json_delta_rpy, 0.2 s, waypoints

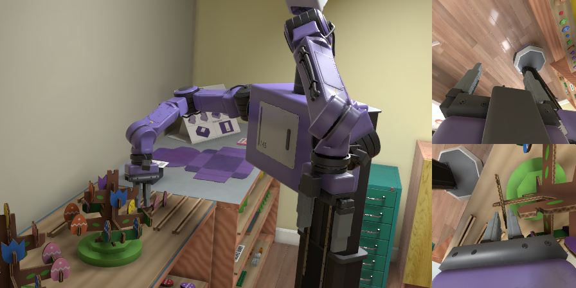R 424 -260 925, 2 17 -99, 100 2 2, 18. L 333 483 1149, 0 0 -100, 0 -100 0, 94. Base. Camera 922 1194 1560, -44 -86 -27, -90 44 6

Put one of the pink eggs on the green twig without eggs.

{"right": {"position": {"x": -13.1, "y": -22.2, "z": 18.9}, "rotation": {"roll": 0.3, "pitch": 0.3, "yaw": 0.3}, "grip": 0.34}, "left": {"position": {"x": 0.7, "y": -0.5, "z": 0.4}}}
